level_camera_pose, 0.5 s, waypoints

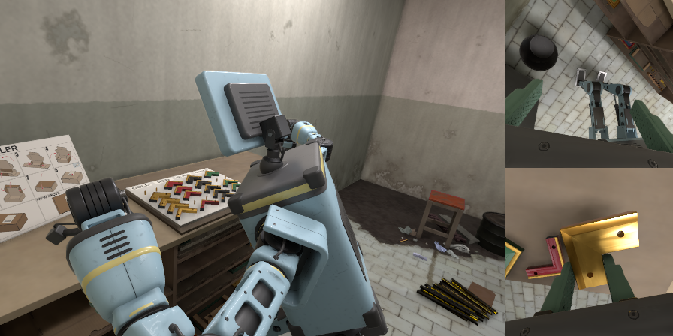R 252 517 1618, 0 100 1, 30 -1 95, 35. L -220 443 484, 4 97 25, 18 -26 95, 110. Base. Camera 1486, 4 34 94, 99 -11 0
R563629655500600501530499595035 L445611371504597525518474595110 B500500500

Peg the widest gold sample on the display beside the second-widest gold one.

R523628626500600500558500581000
